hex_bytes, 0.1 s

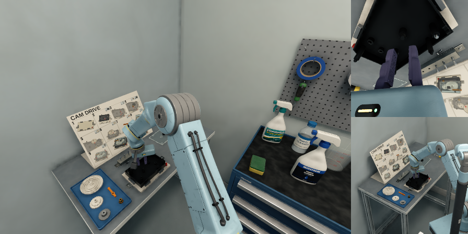R -175 602 541, 0 100 1, -97 0 -26, 22. Base. Camera 683, 0 53 85, 100 0 0

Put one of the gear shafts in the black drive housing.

72A86A7DD7FF7F9803CD5800800800
